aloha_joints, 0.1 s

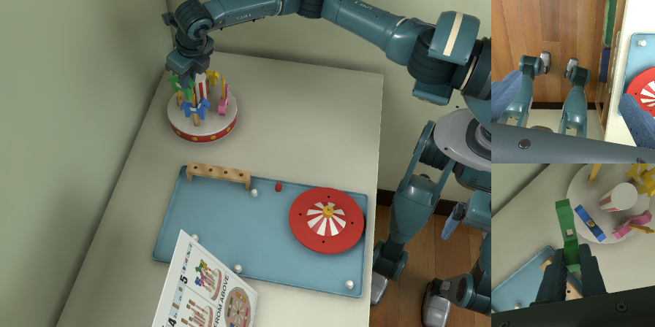R joints 97 113 -85 81 -107 97 69, 170 -742 1034, -8 -22 -97, -97 24 2, 15. L joints 100 8 -86 102 -79 93 -85, 349 -47 1061, 0 0 -100, 0 -100 0, 110. Torso joints 419. Base. Camera 877 -272 1870, -53 -24 -82, -40 91 -1
[1.744, 0.143, -1.503, 1.787, -1.384, 1.624, -1.487, 1.00, 1.688, 1.973, -1.489, 1.417, -1.874, 1.694, 1.205, 0.14, 0.419, 0.000, 0.000, 0.000]

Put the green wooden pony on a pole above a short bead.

[1.743, 0.143, -1.503, 1.787, -1.384, 1.623, -1.487, 1.00, 1.679, 1.912, -1.436, 1.254, -1.918, 1.769, 1.381, 0.00, 0.420, 0.000, 0.000, 0.000]
